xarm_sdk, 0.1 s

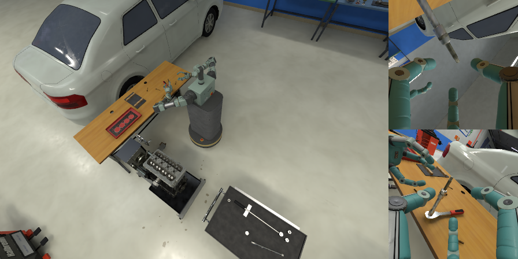R 497 -92 990, 74 67 -9, 67 -74 0, 67, tips 0 -41 147, 36 20 146, -36 21 147. L 544 66 963, 67 -74 2, 74 67 -1, 66, tips 0 41 146, 35 -20 147, -35 -21 146. Base. Camera -837 1002 2515, 37 -34 -87, -77 -63 -9
right.set_servo_cartesian([497.3, -92.0, 989.5, -177.1, -85.0, 39.1])
right.set_gripper_position(402)
right.move_thumb(0.0, -41.3, 146.5)
right.move_index(36.1, 20.5, 146.5)
right.move_middle(-36.3, 20.9, 146.7)
left.set_servo_cartesian([544.2, 65.7, 963.2, -36.4, 88.7, -84.5])
left.set_gripper_position(392)
left.move_thumb(0.0, 41.0, 146.5)
left.move_index(35.0, -20.4, 146.7)
left.move_middle(-35.2, -20.5, 146.3)
base.move(0.0, 0.0, 0.0)

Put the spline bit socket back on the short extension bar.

right.set_servo_cartesian([497.3, -91.8, 989.6, -177.2, -85.0, 39.1])
right.set_gripper_position(400)
right.move_thumb(0.0, -41.4, 146.4)
right.move_index(36.6, 20.4, 146.4)
right.move_middle(-36.8, 20.9, 146.7)
left.set_servo_cartesian([513.8, 99.0, 1005.7, -34.8, 88.6, -83.1])
left.set_gripper_position(394)
left.move_thumb(0.0, 41.5, 146.7)
left.move_index(34.6, -20.4, 146.3)
left.move_middle(-35.4, -20.5, 146.3)
